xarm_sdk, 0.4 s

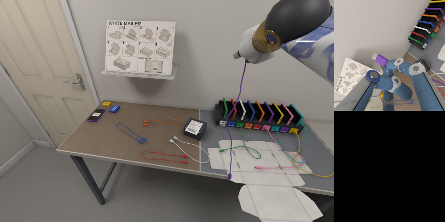R 545 2 590, 90 -9 -42, -42 4 -91, 10, tips 0 28 101, 6 -1 143, -6 0 143. Base. Camera 28 168 721, 79 13 -60, 17 -99 0
arm.set_servo_cartesian([544.6, 1.7, 589.9, -115.0, 0.0, -95.5])
arm.set_gripper_position(63)
arm.move_thumb(0.0, 27.6, 100.7)
arm.move_index(6.4, -0.5, 143.2)
arm.move_middle(-5.6, 0.2, 143.3)
base.move(0.0, 0.0, 0.0)

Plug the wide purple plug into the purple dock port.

arm.set_servo_cartesian([543.2, -0.1, 590.6, -115.0, 0.1, -95.5])
arm.set_gripper_position(0)
arm.move_thumb(0.0, 27.5, 100.8)
arm.move_index(-2.1, -1.3, 138.6)
arm.move_middle(1.8, -1.5, 140.4)
base.move(-1.3, -41.0, 0.0)
